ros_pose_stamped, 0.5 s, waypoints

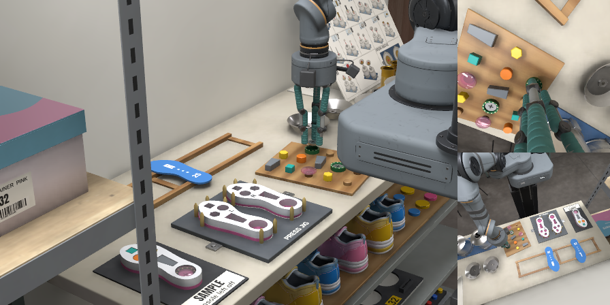R 444 -256 45, -1 0 -100, 98 -20 -2, 23. Camera -386 1154 740, 55 -73 -41, -80 -60 -2
pose: {position: {x: 0.4444, y: -0.2557, z: 0.0453}, orientation: {x: -0.774, y: -0.633, z: 0.005, w: 0.006}}
gripper: {position: 0.0234}

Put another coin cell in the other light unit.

pose: {position: {x: 0.4455, y: -0.2556, z: 0.0380}, orientation: {x: -0.774, y: -0.633, z: 0.004, w: 0.002}}
gripper: {position: 0.0197}
